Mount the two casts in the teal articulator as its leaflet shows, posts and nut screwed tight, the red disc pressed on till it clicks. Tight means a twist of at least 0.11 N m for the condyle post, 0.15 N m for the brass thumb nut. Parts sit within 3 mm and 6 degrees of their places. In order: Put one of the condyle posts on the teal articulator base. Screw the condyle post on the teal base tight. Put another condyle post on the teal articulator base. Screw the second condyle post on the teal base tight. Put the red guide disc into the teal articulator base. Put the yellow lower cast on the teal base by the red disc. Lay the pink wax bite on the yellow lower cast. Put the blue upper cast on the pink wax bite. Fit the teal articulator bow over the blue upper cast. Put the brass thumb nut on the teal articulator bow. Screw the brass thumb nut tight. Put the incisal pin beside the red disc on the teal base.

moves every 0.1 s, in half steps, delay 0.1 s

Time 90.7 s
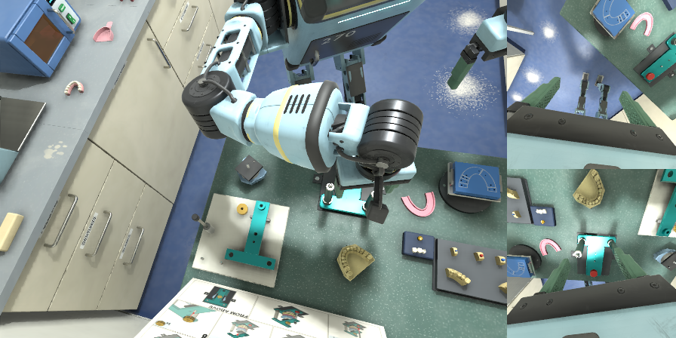C565 R529649294500600500402500481082e466614333 L591633349500600499403500475110e655598387

R488530390497434501500
R487544396497442501504
R489562416497462501500
R495570442497480501500
R496560470
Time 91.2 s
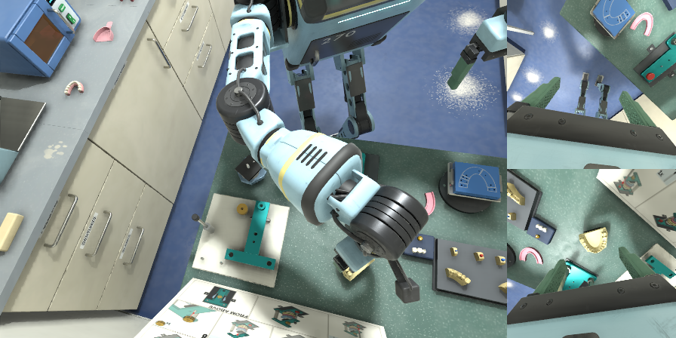C565 R527660272500600501418500443097e478618331 L591633349500600499403500475110e655598387

R498540487
R499520497
hold
hold
R501512498500498500500
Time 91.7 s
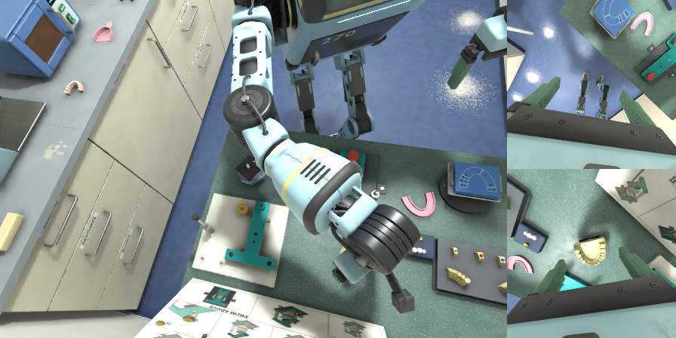C565 R526667269500600500419499442097e480623330 L591633350500600499403500475110e655598387

R503526499
R502544501500498500500
R502552501e492520498
R500546500
R500532500
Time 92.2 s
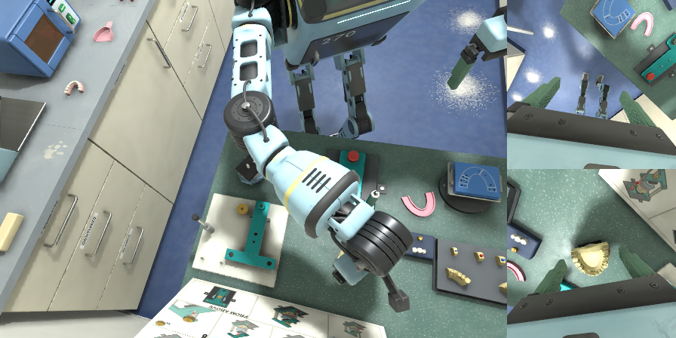C565 R527676269499600500420499440097e479627330 L591634349500600499403500475110e655598387

R500518500
hold
hold
R500498500500500500468
hold
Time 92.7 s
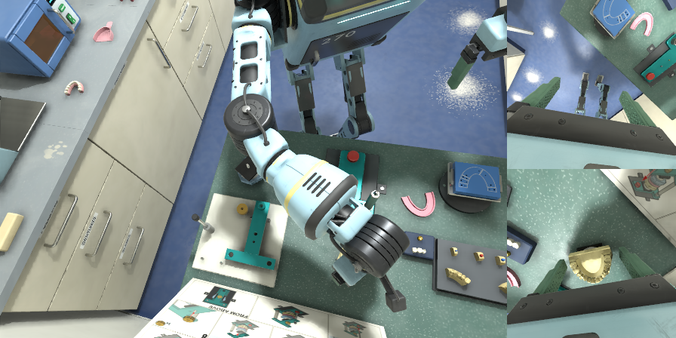C565 R527679269500600500420499440090e479629330 L591633349500600499403500475110e655598387

hold
hold
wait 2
R500488500
R500474500
R502448501
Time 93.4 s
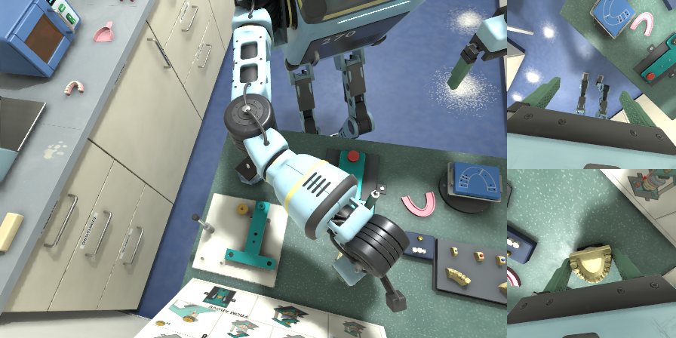C565 R527678269500600500420499440073e479627330 L591633349500600499403500475110e655598387

R501426503
R500404512
R502394526502502501500
R503398548500514500500e475444511
R503414568500530500500e456450512
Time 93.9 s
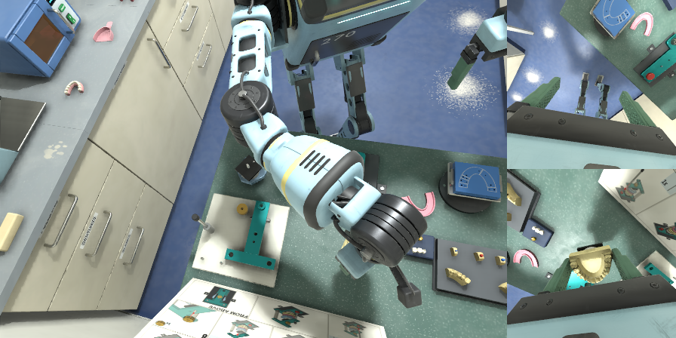C565 R527658272500600500419500441073e479619331 L591633349500600499403500475110e655598387

R503434584500550500500e445450517
R505454594503564499500e442440525
R505474601503574499500e446432532
R505490606504578500500e450444532
R504514600503568499500
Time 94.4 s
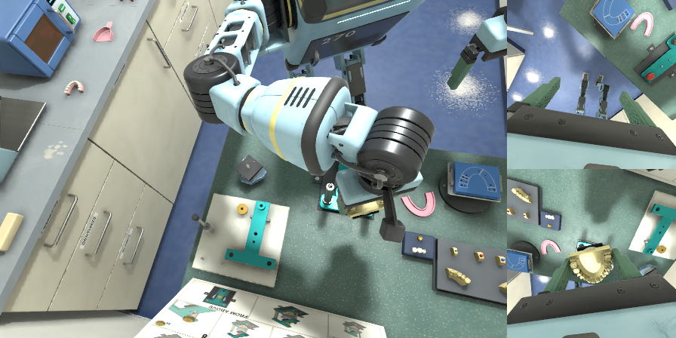C565 R528642294499600499401499484073e466603336 L591634349500600499403500475110e655598387

R503542589503550499500
R503576564503528499500
R504602539503512499500
R503606520e491540488
R501594507e497536489
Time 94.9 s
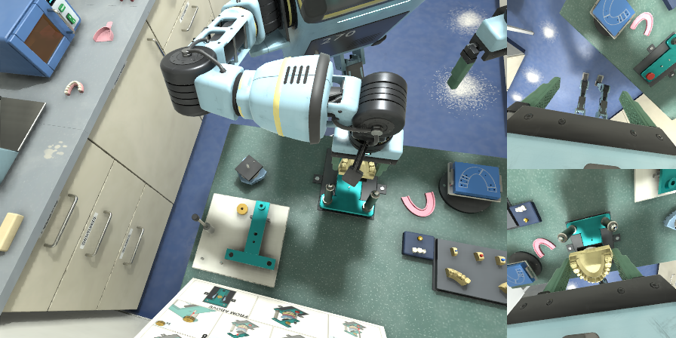C565 R529656314499600500403499523073e456604338 L591633350500600499403500475110e655598387

R499566502e497524494
R499544502
R500520500
hold
hold
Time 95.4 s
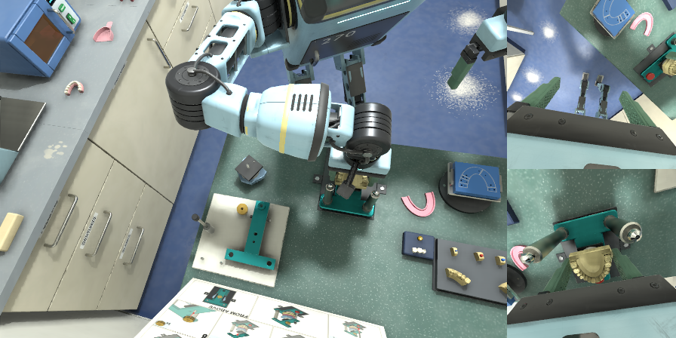C565 R529673315499600500403499523073e456610336 L591633349500600499403500475110e655598387

hold
R500502500
R500506500499500502500
R500508500
R502506501
R500506500
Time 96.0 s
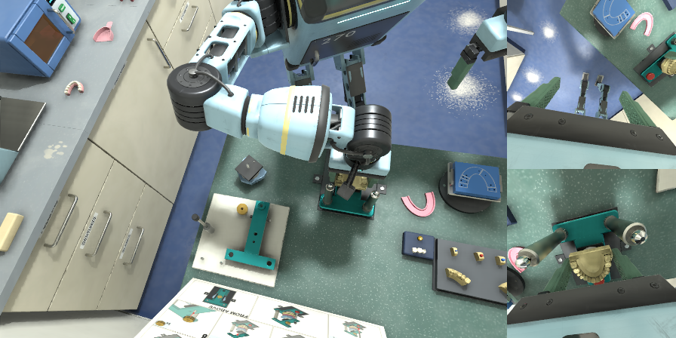C565 R529674315498600500403498523073e456611336 L591633349500600499403500475110e655598387

R500506500
R500506500
R500506500
R500506500
R500506500
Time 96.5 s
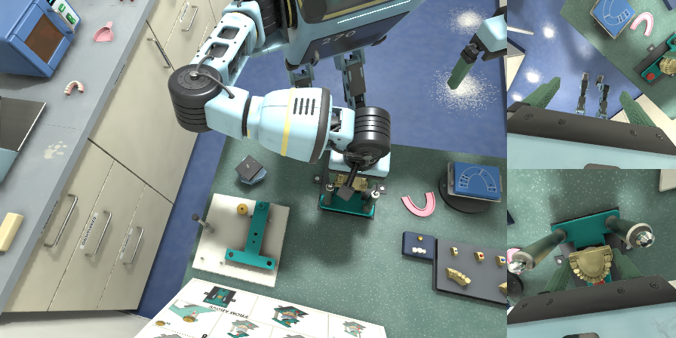C565 R529675315499600500403499523073e456612336 L591633350500600499403500475110e655598387

R500508500
hold
R500500500
hold
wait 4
R500500500500500500518
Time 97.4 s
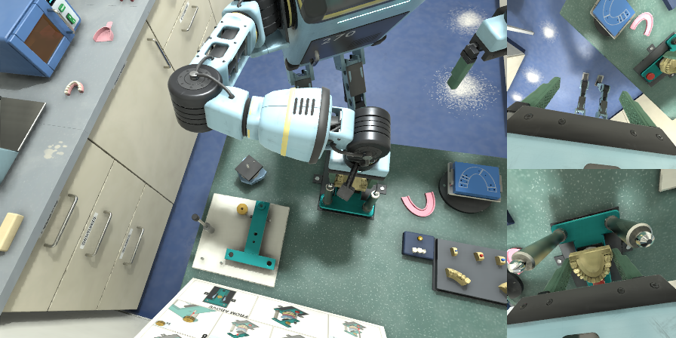C565 R529675315498600500403499523073e456612336 L591633350500600499403500475110e655598387

hold
hold
hold
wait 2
R500488500
R503470499
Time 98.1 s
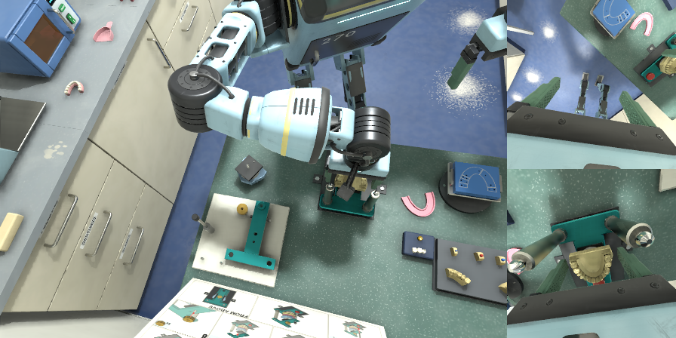C565 R529675315498600500403498523091e456611336 L591633349500600499403500475110e655598387

R515448494
R529436489500504500485
R548450479500532500500
R567476471501562498474e571476491
R577506465501580498500
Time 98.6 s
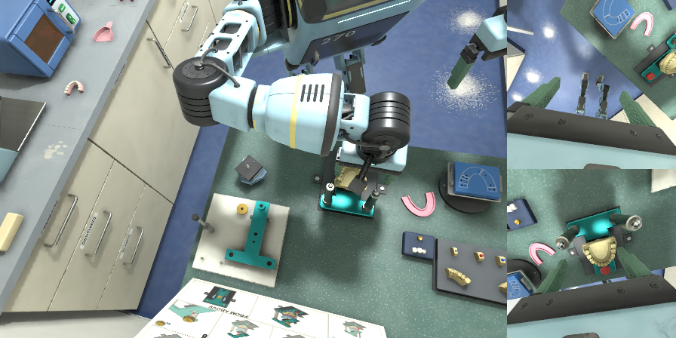C565 R535663312499600500405499532091e462607336 L591633350500600499403500475110e655598387

R582524463501588498462
R584540464500590500500
R585544463498588499470
R582546463498576499500e596524501
R574546466498560499496e591528505
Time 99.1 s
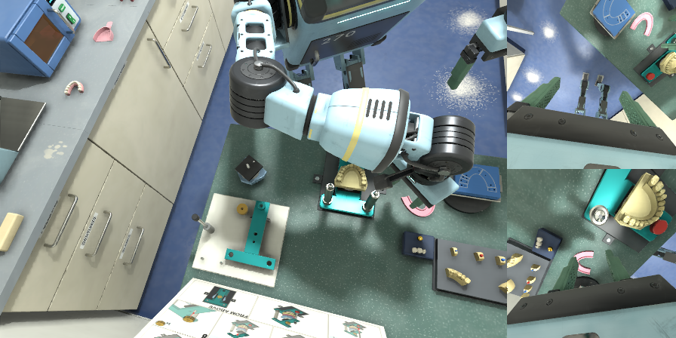C565 R557669303499600501457499590044e487609333 L591633349500600499403500475110e655598387

R550540475498538499500e562528504
R526532487499518497500e529518502
R507518495e507508499
Re501504498
hold
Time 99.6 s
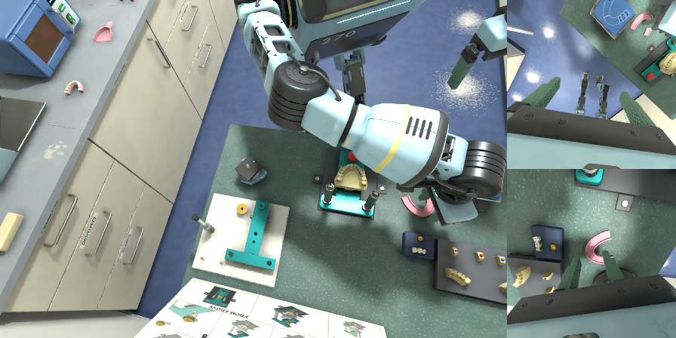C565 R568678297500600500487500599040e501614334 L591633349500600499403500475110e655598387

hold
R498512499499500502500
R498522499499498502500
R498528499
R498524499
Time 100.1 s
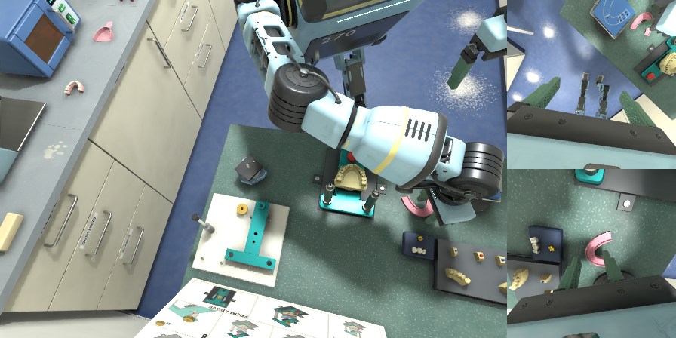C565 R568681297499600500486500599040e501615334 L591633350500600499403500475110e655598387

R498516499
R500504500
hold
R500498500500500500497
R500500500
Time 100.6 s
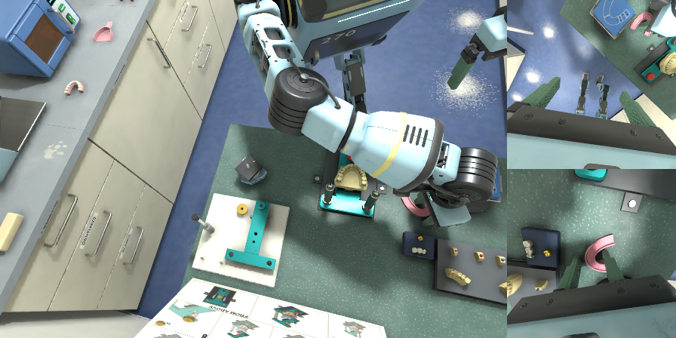C565 R568684297499600500486500599040e501617333 L591633350500600499403500475110e655598387

R500500500500500500497
hold
R500500500500500500497
hold
R500500500500500500497
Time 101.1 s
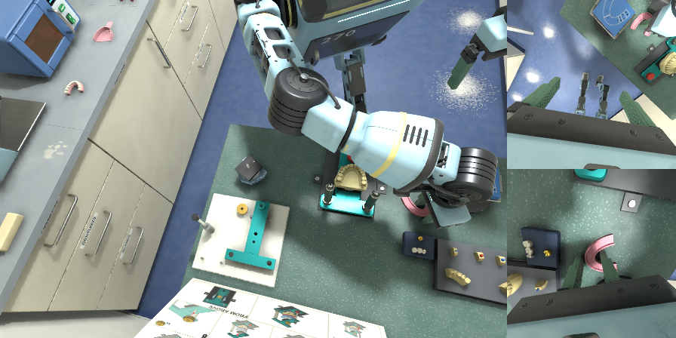C565 R568684297499600500486500599032e501617333 L591633349500600499403500475110e655598387

hold
R500500500500500500497
hold
R500500500500500500497
hold
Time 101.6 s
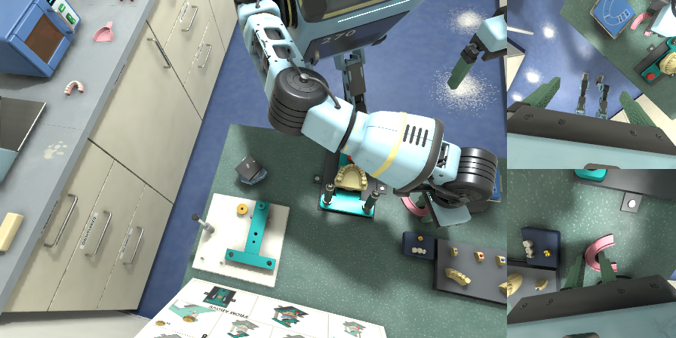C565 R568684297499600500486500599026e501617333 L591633349500600499403500475110e655598387

R500500500500500500497
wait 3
R500488500
R500470500
R500442500
R496418503
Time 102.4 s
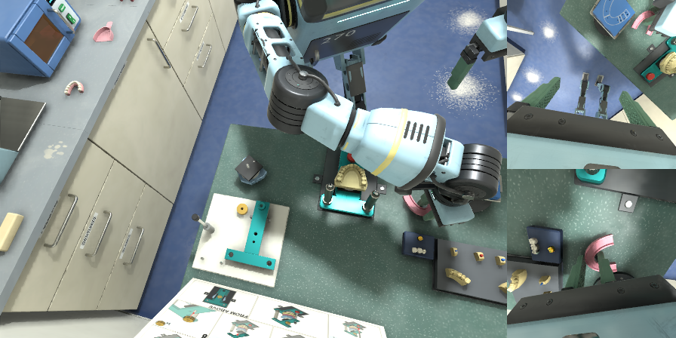C565 R568680297499600500486500599023e501616333 L591633349500600499403500475110e655598387

R488398509e489444512
R477396517500496500500e477438512
R469414524500474500500
R464438524500448500500
R465464522499428502500
